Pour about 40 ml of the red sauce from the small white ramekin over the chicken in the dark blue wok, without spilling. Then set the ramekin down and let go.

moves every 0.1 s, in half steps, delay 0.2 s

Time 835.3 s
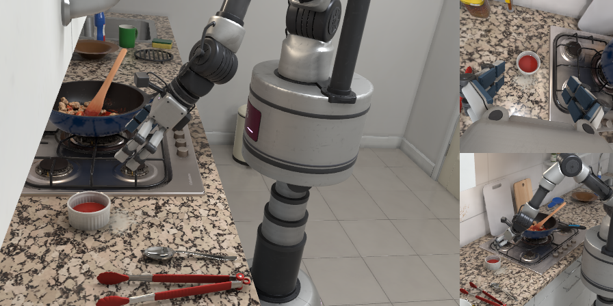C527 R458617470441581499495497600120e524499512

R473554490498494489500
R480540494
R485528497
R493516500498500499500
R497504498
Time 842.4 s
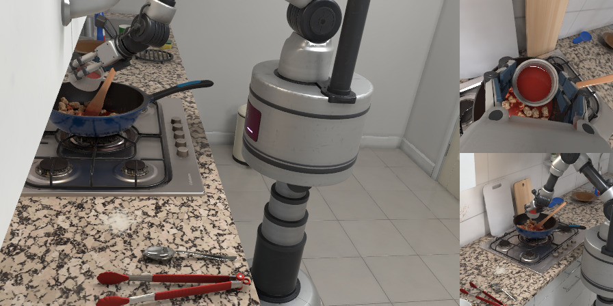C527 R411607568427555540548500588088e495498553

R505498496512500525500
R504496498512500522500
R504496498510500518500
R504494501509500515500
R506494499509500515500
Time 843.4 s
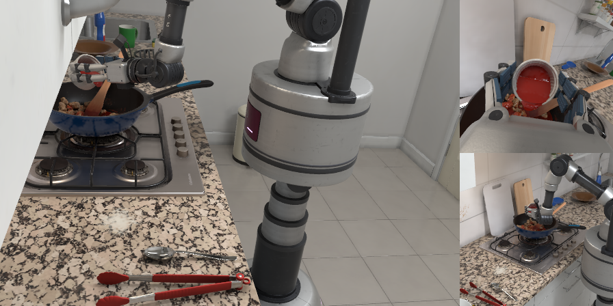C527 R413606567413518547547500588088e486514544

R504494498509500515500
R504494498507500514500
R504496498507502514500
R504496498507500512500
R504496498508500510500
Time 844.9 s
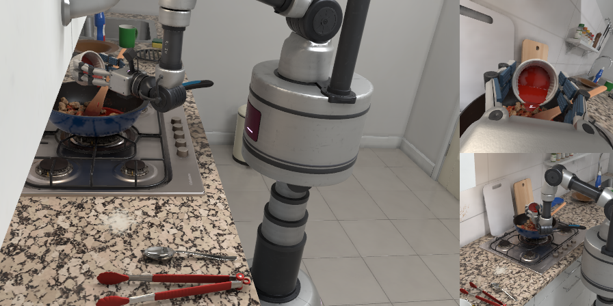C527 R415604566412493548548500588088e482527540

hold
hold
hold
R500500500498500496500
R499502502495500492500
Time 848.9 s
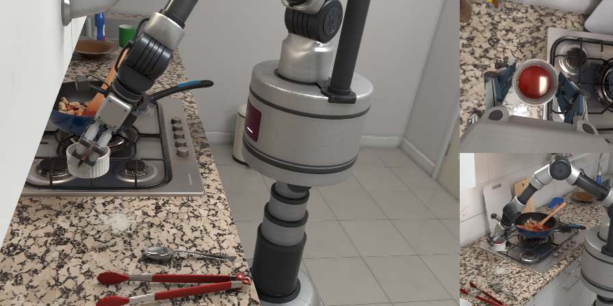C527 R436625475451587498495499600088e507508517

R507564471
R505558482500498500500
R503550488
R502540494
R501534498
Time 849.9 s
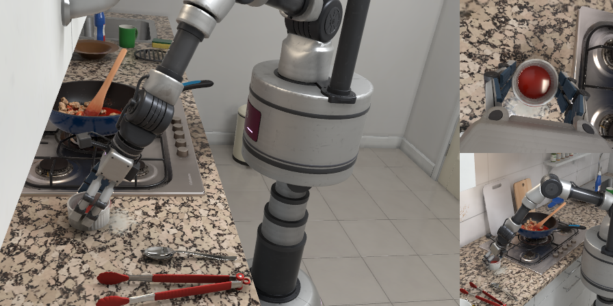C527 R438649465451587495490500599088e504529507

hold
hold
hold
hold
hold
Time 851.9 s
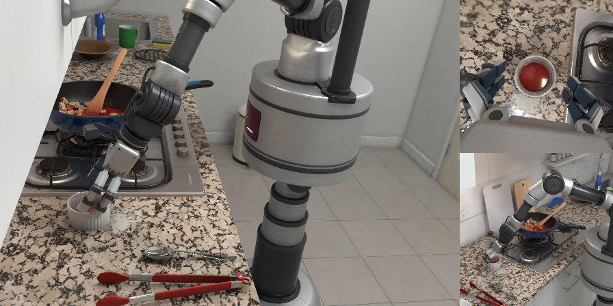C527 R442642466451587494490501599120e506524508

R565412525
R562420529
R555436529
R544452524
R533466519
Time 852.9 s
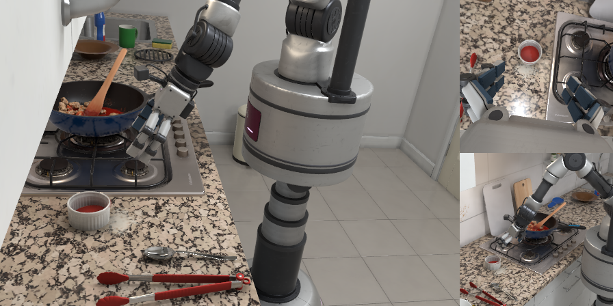C527 R463614475451587495490501599120e524493519

hold
hold
hold
hold
hold
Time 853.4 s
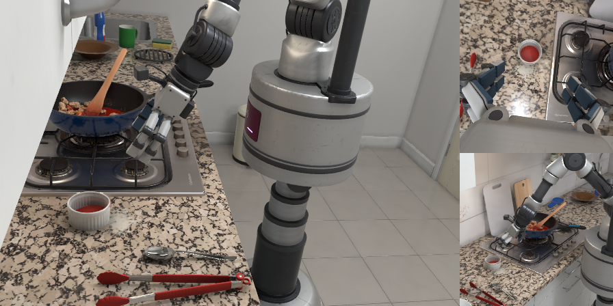C527 R463614475451587495490500599120e524493519

hold
hold
hold
hold
hold
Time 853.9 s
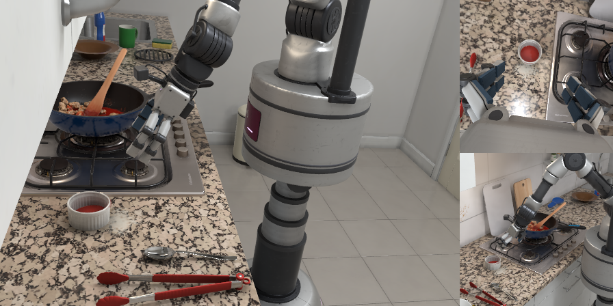C527 R463614475451587495490500599120e524493519

hold
hold
hold
hold
hold
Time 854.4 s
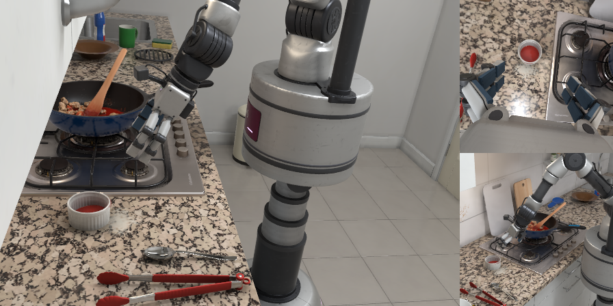C527 R463614475451587495490500599120e524493519

done
